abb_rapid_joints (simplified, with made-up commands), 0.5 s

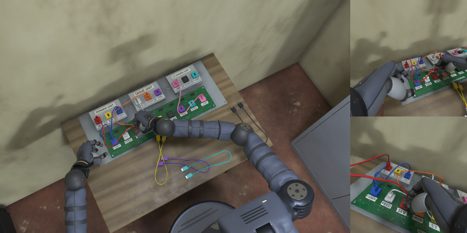R joints 64 5 -70 74 33 -63 73, 636 112 61, 3 36 -93, 100 1 3, 0, tips 16 41 124, 16 56 125, 7 44 63, -10 43 57, -22 41 52. L joints 46 63 -38 98 83 -56 34, 585 284 157, 1 -56 -83, -100 0 -1, 14, tips 15 -27 124, 15 -67 125, 7 -44 74, -10 -40 66, -21 -39 59. Torso joints 662. Base. Camera 152 223 1489, 30 -19 -94, -47 -88 3
T_ROB_R: MoveAbsJ [63.9,5.3,-70.5,73.7,32.9,-63.1,73.1], v10, fine, tool0;
T_ROB_R: g_MoveTo 0.0;
T_ROB_R: Set_thumb [15.7,40.9,123.7];
T_ROB_R: Set_index [16.1,56.2,125.1];
T_ROB_R: Set_middle [6.6,44.3,63.3];
T_ROB_R: Set_ring [-10.0,43.1,56.6];
T_ROB_R: Set_little [-22.1,41.4,51.5];
T_ROB_L: MoveAbsJ [46.4,62.5,-38.1,97.8,83.4,-56.0,33.9], v10, fine, tool0;
T_ROB_L: g_MoveTo 13.6;
T_ROB_L: Set_thumb [14.9,-26.9,124.4];
T_ROB_L: Set_index [15.3,-67.1,125.3];
T_ROB_L: Set_middle [6.5,-43.9,73.7];
T_ROB_L: Set_ring [-10.0,-40.5,65.7];
T_ROB_L: Set_little [-21.1,-38.7,59.5];
Set_torso [662.2];
Set_base [0.0,0.0,0.0];

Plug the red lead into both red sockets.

T_ROB_R: MoveAbsJ [64.4,4.7,-70.3,73.2,33.8,-65.2,72.8], v10, fine, tool0;
T_ROB_R: g_MoveTo 9.7;
T_ROB_R: Set_thumb [14.8,26.5,124.7];
T_ROB_R: Set_index [14.6,66.4,126.0];
T_ROB_R: Set_middle [6.6,44.0,73.9];
T_ROB_R: Set_ring [-10.0,41.5,62.1];
T_ROB_R: Set_little [-22.0,39.3,55.7];
T_ROB_L: MoveAbsJ [40.7,69.1,-36.1,107.5,86.2,-52.7,35.1], v100, fine, tool0;
T_ROB_L: g_MoveTo 16.1;
T_ROB_L: Set_thumb [14.9,-24.9,124.4];
T_ROB_L: Set_index [15.3,-67.3,125.2];
T_ROB_L: Set_middle [6.4,-43.4,73.1];
T_ROB_L: Set_ring [-10.0,-40.6,65.8];
T_ROB_L: Set_little [-20.8,-38.6,59.4];
